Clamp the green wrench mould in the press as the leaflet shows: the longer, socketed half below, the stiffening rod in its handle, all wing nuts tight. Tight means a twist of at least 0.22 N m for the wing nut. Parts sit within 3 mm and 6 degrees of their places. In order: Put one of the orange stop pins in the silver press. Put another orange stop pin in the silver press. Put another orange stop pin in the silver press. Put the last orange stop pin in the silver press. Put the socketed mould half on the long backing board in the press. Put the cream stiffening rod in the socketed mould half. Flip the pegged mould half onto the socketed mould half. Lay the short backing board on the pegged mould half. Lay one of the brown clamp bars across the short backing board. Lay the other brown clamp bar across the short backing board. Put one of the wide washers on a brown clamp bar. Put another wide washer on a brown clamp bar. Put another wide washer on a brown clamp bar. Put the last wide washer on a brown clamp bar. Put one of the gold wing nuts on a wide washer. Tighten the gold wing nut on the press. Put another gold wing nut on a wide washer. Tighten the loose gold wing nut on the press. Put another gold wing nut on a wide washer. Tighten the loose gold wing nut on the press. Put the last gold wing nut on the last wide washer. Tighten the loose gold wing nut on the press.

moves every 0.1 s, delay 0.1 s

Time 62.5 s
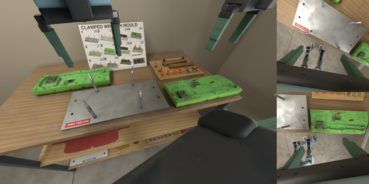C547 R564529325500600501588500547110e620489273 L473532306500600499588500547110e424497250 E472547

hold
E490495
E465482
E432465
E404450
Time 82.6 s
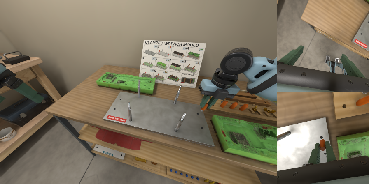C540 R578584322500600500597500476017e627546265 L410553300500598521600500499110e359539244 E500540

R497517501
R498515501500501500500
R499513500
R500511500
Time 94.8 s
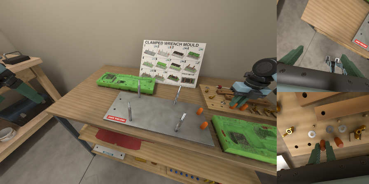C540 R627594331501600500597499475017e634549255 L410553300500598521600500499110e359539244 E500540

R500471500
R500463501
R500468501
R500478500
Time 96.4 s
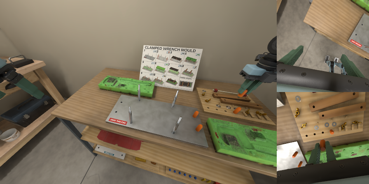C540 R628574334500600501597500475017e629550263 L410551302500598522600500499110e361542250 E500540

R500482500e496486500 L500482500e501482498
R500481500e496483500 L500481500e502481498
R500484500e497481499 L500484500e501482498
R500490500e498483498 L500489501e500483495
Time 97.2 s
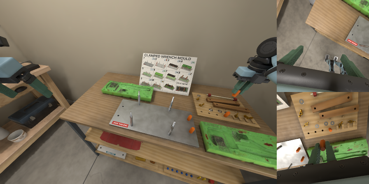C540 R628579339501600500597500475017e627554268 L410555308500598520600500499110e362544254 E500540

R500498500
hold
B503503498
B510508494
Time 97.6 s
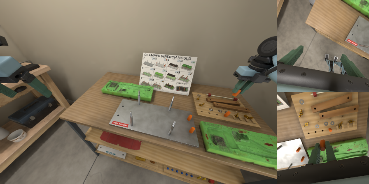C540 R628578339501600501597500475017e627554268 L410555308500598521600500499110e362544254 E500540

B517514489
B523519485
B529524481
B533528479
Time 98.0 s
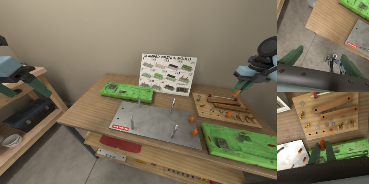C540 R628578340500600501597500475017e627554269 L410555308500598521600500499110e362544254 E500540

B537531476
B540533474
B541534473
B541534474
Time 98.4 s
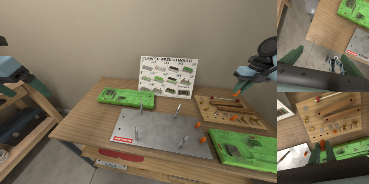C540 R628578340501600501597500475017e627554269 L410555308500598521600500499110e362544254 E500540

B540533474
B539531475
B536529477
B532526479
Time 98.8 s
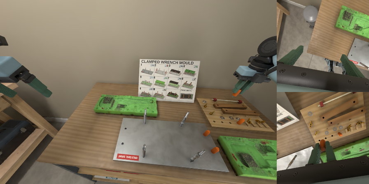C540 R628578339501600501597500475017e627554268 L410555308500598521600500499110e362544254 E500540

B526522483
B520517487
B514512491
B507506495
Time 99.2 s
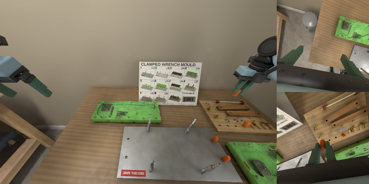C540 R628578339501600501597499475017e627554268 L410555308500598521600500499110e362544253 E500540

hold
hold
hold
hold
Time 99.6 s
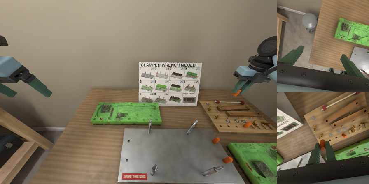C540 R628578339501600501597500475017e627554269 L410555308500598521600500499110e362544254 E500540

hold
R494499498
R486498495500499500500
R472497492e504498495
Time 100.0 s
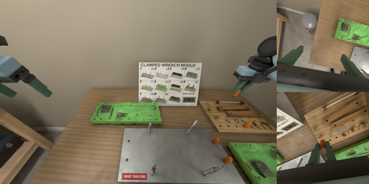C540 R627578339501600501597500475017e627554268 L410555308500598521600500499110e362544254 E500540

R459496489500498500500e504497495
R450495486500497501500e503495497
R444497484499497501500e502489498
R442498483499497501500e500482501
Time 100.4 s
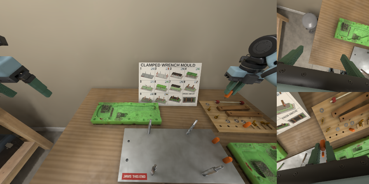C540 R610576335501600501598499478017e629553266 L410555308500598521600500499110e362544254 E500540

R441498482500497501500e498478503
R441499482499497501500e494479507
R440500483499497501500e488485514
R440500483500497501500e484486517
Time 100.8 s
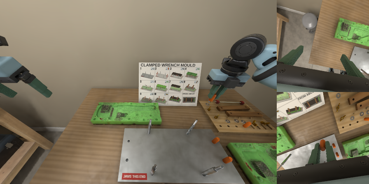C540 R585576327501600501598499482017e627545268 L410555308500598521600500499110e362544254 E500540

R441500483500497501500e480489520
R441498483500497501500e476494523
R440500483499497501500e471497526
R441500483499497500500e467494526
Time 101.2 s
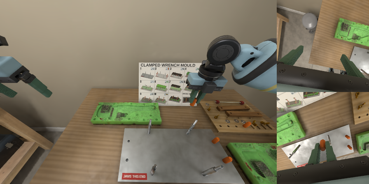C540 R559576320501600501599500487017e619541277 L410555308500598521600500499110e362544254 E500540

R442500483500497500500
R442499483500497501500
R442501484500497501500
R442506484500497500500
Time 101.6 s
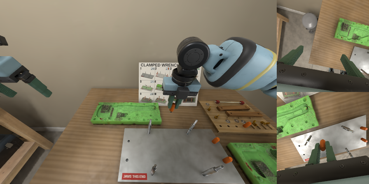C540 R533575313501600500600499491017e603538288 L410555308500598521600500499110e362544254 E500540

R444512484500497500500e456498517
R448522485500497501500
R452531486
R458540488500498501500
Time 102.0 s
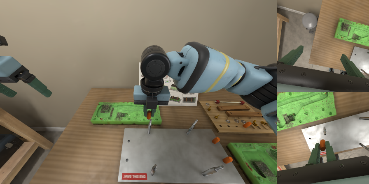C540 R508581306501600500600499496017e583538296 L410555308500598521600500499110e362544254 E500540

R463545489500498501500
R470544491500498501500
R476539493
R486529496
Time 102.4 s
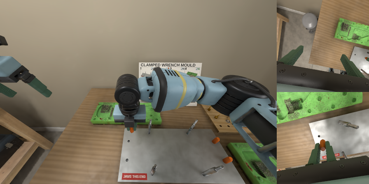C540 R491599301500600499600500498017e568549299 L410555308500598521600500499110e362544254 E500540

R495519498
R500508500
R501503500500499500500
hold
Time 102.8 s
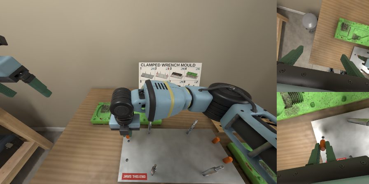C540 R487609300500600500600500499017e564554299 L410555308500598521600500499110e362544254 E500540

R500500500
R500500500
R500504500e500498500
R500509499
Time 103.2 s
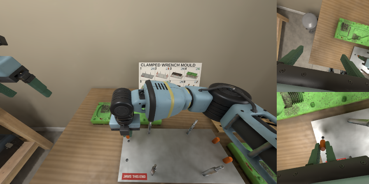C540 R487609300500600500600500499017e564554299 L410555308500598521600500499110e362544254 E500540

R500513499
R500516498
R500514499501501500500
R500512499
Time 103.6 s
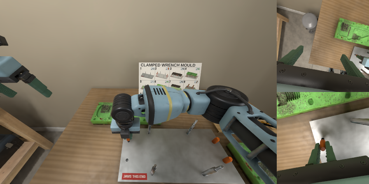C540 R487615300500600500600500499017e564556299 L410555308500598521600500499110e362544254 E500540

R500510500500500500500
R500508500
hold
hold
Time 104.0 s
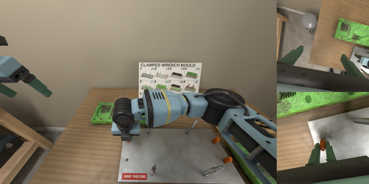C540 R487619300500600500600500499017e564559298 L410555308500598521600500499110e362544254 E500540

hold
R500500500500500500512
hold
hold
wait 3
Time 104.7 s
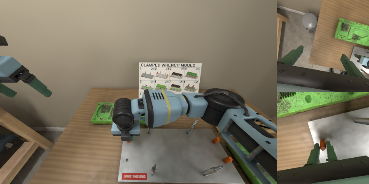C540 R487619300500600500600500499028e564559298 L410555308500598521600500499110e362544254 E500540

R500496500
R500489500
R500478501
R500467501
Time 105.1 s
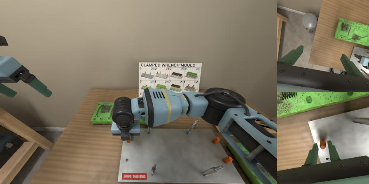C540 R487616300500600500600500499029e564556299 L410555308500598521600500499110e362544254 E500540

R507462501e508477501
R521466502
R534468504
R545468506
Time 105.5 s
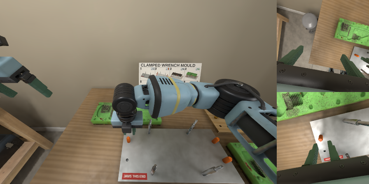C540 R492602300500600500600500499029e569550299 L410555308500598521600500499110e362544254 E500540

R552470507
R557476507
R561483507e556492480
R562491507e556495475
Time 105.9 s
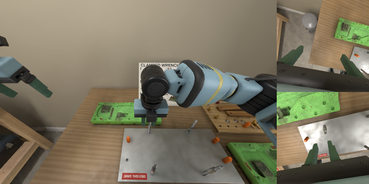C540 R514589303500600501600500499029e590544295 L410555308500598521600500499110e362544254 E500540

R563497508
R562499508
R562500507
R562500507
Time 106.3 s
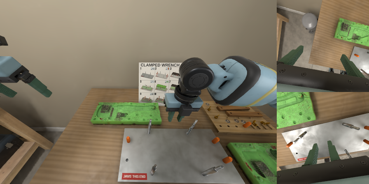C540 R541587306500600500600500499029e613544282 L410555308500598521600500499110e362544254 E500540

R562501508
R562501508e532500461
R562500508e527499462
R562499508e523500463
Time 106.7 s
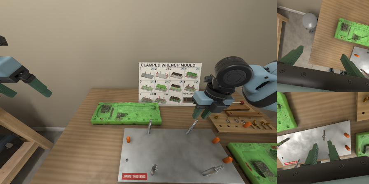C540 R572587309500600500600500499029e633545260 L410555308500598521600500499110e362544254 E500540

R562500508
R563501508
R563502508
R562505507
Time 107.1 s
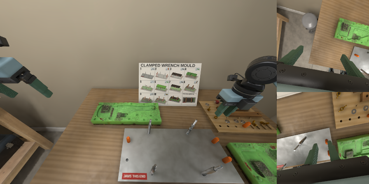C540 R600587313500600500600500499029e640547247 L410555308500598521600500499110e362544254 E500540

R562510507
R560515508
R558520508
R557526507
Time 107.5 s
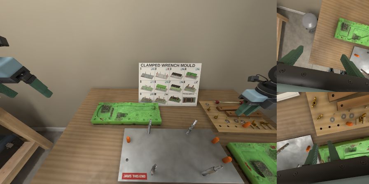C540 R624591315499600500600501499029e642548241 L410555308500598521600500499110e362544254 E500540

R551530506500500499500
R544531506
R533527505e498504506
R521519504e499500505
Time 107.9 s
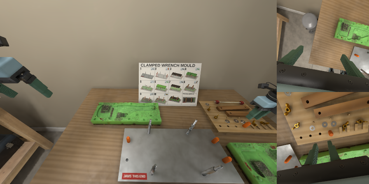C540 R647604318500600500600500499029e642551241 L410555308500598521600500499110e362544254 E500540

R510510503e499501504
R503503501e500501501
hold
hold
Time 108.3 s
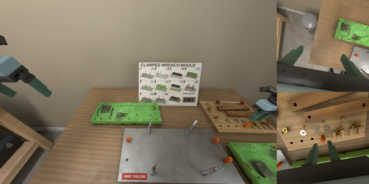C540 R653608318500600500600500499029e642550242 L410554308500598521600500499110e362544254 E500540

hold
R500505501
R500511501
R500519501
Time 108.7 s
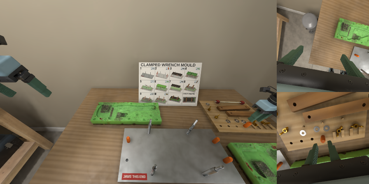C540 R653609318500600500600500499029e642550242 L410554308500598521600500499110e362544254 E500540

R500523501
R500520500
R500513500
R500506500
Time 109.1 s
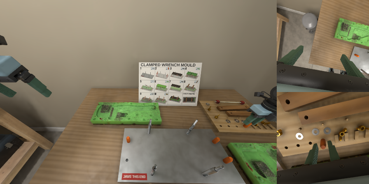C540 R653617319500600500600500499029e641552243 L410554308500598521600500499110e362544254 E500540

hold
hold
R500500500500499500472
hold
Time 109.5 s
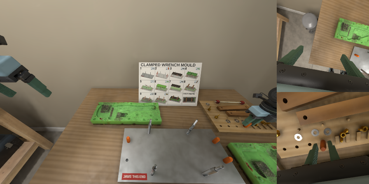C540 R653619319500600500600500499029e641553243 L410554308500598521600500499110e362544254 E500540

hold
hold
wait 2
R500494500
R500486500
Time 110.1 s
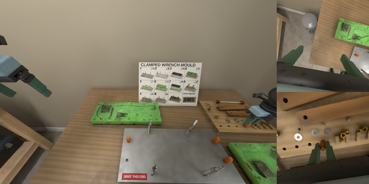C540 R653619319500600500600500499017e641553243 L410554308500598521600500499110e362544254 E500540

R500474500
R498466500
R492468498
R482474496
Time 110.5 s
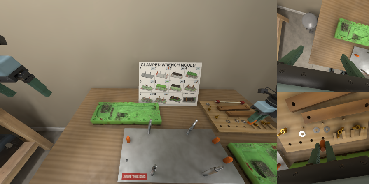C540 R652607319500600501600500500017e642550242 L410554308500598521600500499110e362544254 E500540

R467486492
R454496489
R446501487
R442501486
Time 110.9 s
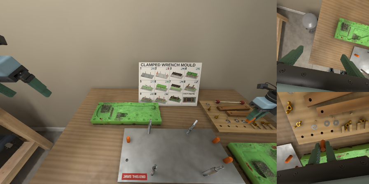C540 R639602315501600501600499500017e643549238 L410554308500598521600500499110e362544254 E500540

R441501486e500496501
R440501485e498497506
R440501486
R440502485
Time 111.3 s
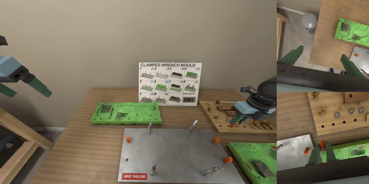C540 R614602310501600501600499499017e643549238 L410555308500598521600500499110e362544254 E500540

R441501486
R440501486
R440501486e487501531
R441501485e485500533
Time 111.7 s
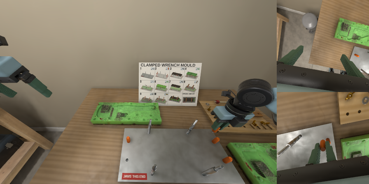C540 R588603304501600500600499499017e640551247 L410555308500598521600500499110e362544254 E500540

R441501485e480502537
R441501486500500501500e475504540
R441501486e470504542
R442501486e463504543
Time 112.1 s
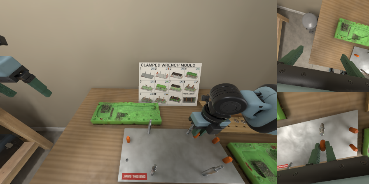C540 R561603297501600500600499499017e630551264 L410555308500598521600500499110e362544254 E500540

R441500486e457503543
R441500485e452503541
R442501486e448503537
R442501486e444503532
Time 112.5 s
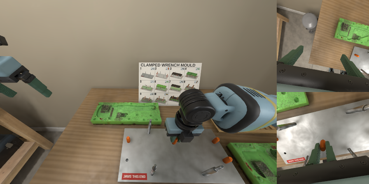C540 R535603291501600500600499499017e612553283 L410555308500598521600500499110e362544254 E500540

R442500486e442502527
R441501486e439502523
R442501487e439502517
R445501487e442501511
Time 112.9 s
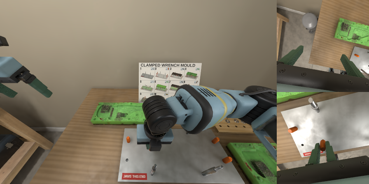C540 R510604285501600500600499499017e585554296 L410555308500598521600500499110e362544254 E500540

R453502488
R465505491
R480509496
R493512499
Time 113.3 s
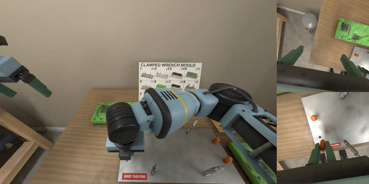C540 R489605280501600500600499499017e563554299 L410555308500598521600500499110e362544254 E500540

R499508500
hold
R500500500
hold
R500501500
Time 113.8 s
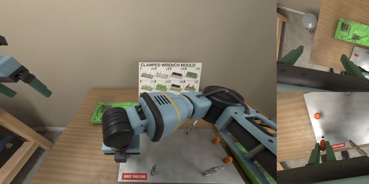C540 R487608280500600500600500499017e561556299 L410555308500598521600500499110e362544254 E500540

R500505500
R500510500
R500515500
R500517500
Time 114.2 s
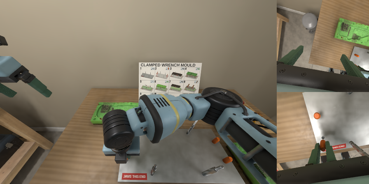C540 R487611280500600500600500499017e561558299 L410555308500598521600500499110e362544254 E500540

R501515500
R501512500
R500510500500501501500
R500509499
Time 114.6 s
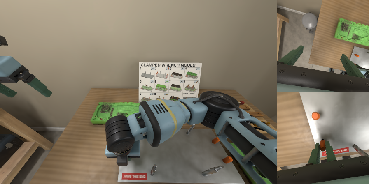C540 R487618280500600500600500499017e562561298 L410555308500598521600500499110e362544254 E500540

R500505499500500500500
hold
hold
R500500499499500500512 L503505503499500498500e498499497
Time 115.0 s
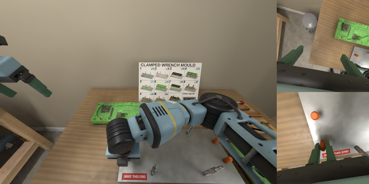C540 R487619280500600501600500499017e562563298 L410555308500598521600500499110e362544254 E500540

R500499499 L508513507498501496500e499498498
R500493500500500500500 L514524513497501492500
R500486501 L521534519496501488500
R500475501e499483502 L526543524494502486500
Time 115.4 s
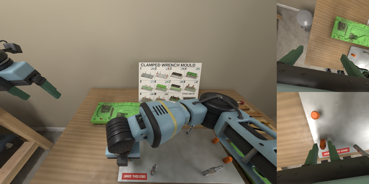C540 R487617280500600500600500499029e562562298 L415562312509598517600491499110e362545254 E500540

R500468502500500500540 L529547527494502484500
R504472506500500502540 L531549528494502483500
R510481513500500504540 L530549528494502483500
R519489524499500507540 L527544525495502485500
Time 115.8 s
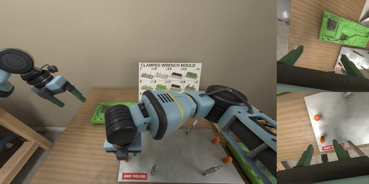C540 R488606282498600500600502499064e563556299 L428583324533594506594467498110e365554260 E500540

R526494534499500510539 L524538521495501487500
R531496541500500512500 L517527515497501491500
R533495544500500513500 L510516509498501494500
R534495544500500513500 L504507504
